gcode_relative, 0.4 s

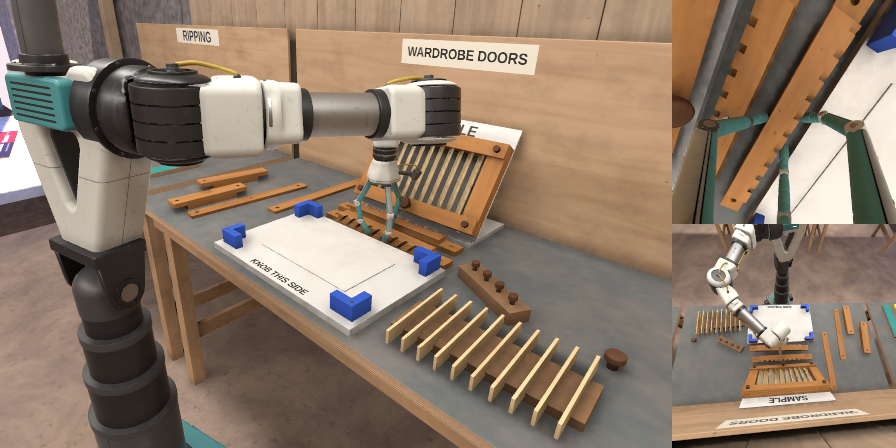R 631 -229 24, 0 0 -100, -96 28 0, 55, tips 0 -34 200, 29 17 200, -29 17 200. Base. Camera -351 -692 549, 77 47 -42, 53 -85 0

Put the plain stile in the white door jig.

G91 G1 X0.5 Y0.1 Z0.5 A0.0 B0.0 C0.0 S34.4
M100 (thumb) 0.0 6.2 -0.2
M100 (index) -2.9 -4.9 0.2
M100 (middle) 0.9 -2.8 0.4
